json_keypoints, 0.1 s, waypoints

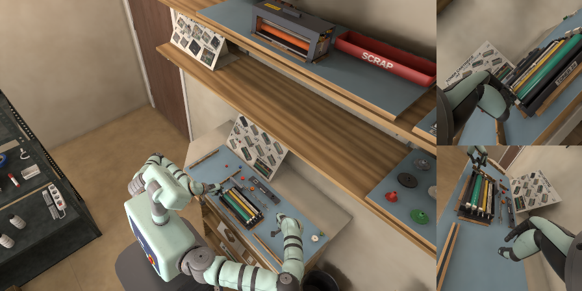R 493 -253 151, 1 0 -100, 58 82 0, 7, tips 13 26 104, 13 54 106, 5 36 62. L 421 108 71, 33 -15 -93, -92 15 -35, 0, tips 18 -37 68, 15 -41 105, 5 -36 63. Base. Camera -93 -564 1418, 40 53 -74, 78 -63 -3
{"right": {"points": [492.6, -252.7, 271.1, 485.7, -264.3, 151.1, 501.1, -242.3, 151.1], "thumb": [13.1, 25.6, 104.2], "index": [13.3, 53.8, 105.7], "middle": [5.1, 36.4, 62.1]}, "left": {"points": [381.7, 126.7, 182.5, 412.1, 109.7, 67.2, 430.6, 106.8, 74.2], "thumb": [17.7, -36.9, 68.0], "index": [14.6, -41.1, 104.9], "middle": [5.4, -36.5, 62.9]}, "base": [0.0, 0.0, 0.000]}

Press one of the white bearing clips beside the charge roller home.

{"right": {"points": [495.7, -253.1, 270.0, 488.6, -264.6, 150.0, 504.2, -242.1, 150.0], "thumb": [13.2, 26.4, 104.2], "index": [13.2, 53.7, 105.6], "middle": [5.6, 36.6, 62.3]}, "left": {"points": [385.9, 125.8, 187.3, 413.7, 109.4, 71.3, 432.3, 106.4, 77.9], "thumb": [18.4, -36.7, 68.4], "index": [15.2, -37.5, 104.0], "middle": [5.4, -36.2, 62.8]}, "base": [-0.3, -0.7, 0.000]}
